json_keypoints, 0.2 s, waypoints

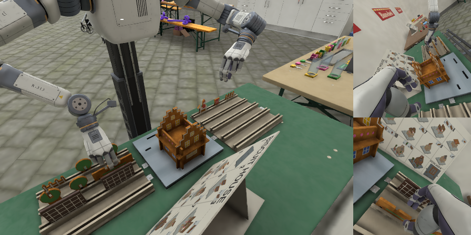R 411 -315 79, 0 0 -100, 100 1 0, 31, tips 15 23 124, 23 70 126, 6 69 125, -10 40 66, -22 39 59. L 478 199 274, 6 -21 -98, -25 94 -22, 31, tips 15 -24 124, 24 -71 125, 6 -70 126, -10 -40 66, -21 -39 59. Base. Camera 914 -356 618, -64 44 -63, 59 81 -4
{"right": {"points": [410.7, -315.2, 199.4, 385.0, -315.1, 79.4, 436.3, -314.9, 79.4], "thumb": [14.9, 23.5, 124.3], "index": [23.4, 70.1, 125.7], "middle": [5.9, 69.5, 125.3], "ring": [-9.7, 40.3, 66.0], "little": [-21.5, 38.7, 59.4]}, "left": {"points": [471.1, 224.8, 390.7, 471.4, 223.3, 268.0, 484.4, 175.1, 279.3], "thumb": [14.6, -24.0, 124.2], "index": [23.8, -70.5, 124.8], "middle": [6.3, -70.0, 125.6], "ring": [-9.9, -40.2, 66.0], "little": [-21.0, -39.4, 59.3]}, "base": [0.0, 0.0, 0.000]}

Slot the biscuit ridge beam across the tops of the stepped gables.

{"right": {"points": [411.4, -313.0, 178.0, 391.3, -312.9, 58.0, 431.6, -313.1, 58.0], "thumb": [14.9, 28.5, 124.3], "index": [23.4, 64.1, 125.7], "middle": [5.9, 64.5, 125.3], "ring": [-9.7, 40.4, 66.2], "little": [-21.3, 38.7, 59.4]}, "left": {"points": [471.0, 224.8, 390.7, 471.2, 223.6, 268.0, 484.4, 174.7, 279.4], "thumb": [14.6, -24.2, 124.2], "index": [23.8, -70.6, 124.8], "middle": [6.2, -70.0, 125.6], "little": [-21.5, -39.4, 58.7]}, "base": [0.0, 0.8, 0.000]}
